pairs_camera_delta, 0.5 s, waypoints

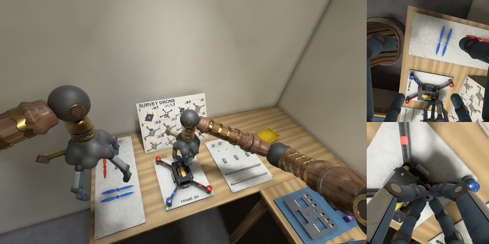R 9 196 923, -6 74 67, 95 -15 25, 15, tips 0 -18 178, 18 0 178, -1 17 178, -17 -1 179. L -271 166 584, -6 74 67, -97 -20 13, 150, tips 0 85 179, 85 0 179, 0 -85 179, -85 0 179. Base. Camera 852, 6 -73 -68

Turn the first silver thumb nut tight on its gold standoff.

R: position x=+0 y=-1 z=-1 rotation rx=+0.4 ry=+0.6 rz=+0.5 grip=+11 thumb thumb_x=+0 thumb_y=-6 thumb_z=+0 index index_x=+5 index_y=-1 index_z=+0 middle middle_x=+0 middle_y=+5 middle_z=-1 ring ring_x=-6 ring_y=+0 ring_z=-1 | L: position x=+0 y=+0 z=+0 rotation rx=+0.0 ry=+0.0 rz=+0.1 grip=+1 thumb thumb_x=+0 thumb_y=+0 thumb_z=+0 index index_x=+0 index_y=+0 index_z=+0 middle middle_x=+0 middle_y=+0 middle_z=+0 ring ring_x=+0 ring_y=+0 ring_z=+0 | base forward=+0 left=+0 turn_left=+0.0
